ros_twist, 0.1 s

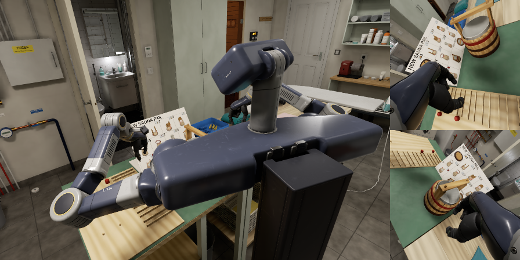R 501 -201 1193, 0 0 -100, 62 78 0, 19, tips 15 23 125, 15 71 126, 7 43 75, -10 40 66, -21 39 60. L 480 280 1133, -1 -1 -100, -83 56 0, 21, tips 15 -22 124, 15 -72 125, 7 -44 74, -10 -40 66, -21 -39 59. Base. Camera -361 297 1645, 85 -27 -45, -32 -95 -4

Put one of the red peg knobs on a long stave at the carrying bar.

right_twist: {linear: {x: 0.000, y: 0.000, z: 0.000}, angular: {x: 0.00, y: 0.00, z: 0.00}}
right_gripper: {position: 0.019}
right_thumb: {thumb_x: 0.000, thumb_y: 0.000, thumb_z: 0.000}
right_index: {index_x: 0.000, index_y: 0.000, index_z: 0.000}
right_middle: {middle_x: 0.000, middle_y: 0.000, middle_z: 0.000}
right_ring: {ring_x: 0.000, ring_y: 0.000, ring_z: 0.000}
right_little: {little_x: 0.000, little_y: 0.000, little_z: 0.000}
left_twist: {linear: {x: 0.133, y: 0.139, z: -0.138}, angular: {x: -0.05, y: -0.01, z: 0.56}}
left_gripper: {position: 0.021}
left_thumb: {thumb_x: 0.000, thumb_y: -0.010, thumb_z: 0.000}
left_index: {index_x: 0.001, index_y: 0.012, index_z: 0.000}
left_middle: {middle_x: 0.000, middle_y: 0.000, middle_z: 0.000}
left_ring: {ring_x: 0.000, ring_y: 0.000, ring_z: 0.000}
left_little: {little_x: 0.000, little_y: 0.000, little_z: 0.020}
cmd_vel: {linear: {x: 0.000, y: 0.000}, angular: {z: 0.00}}
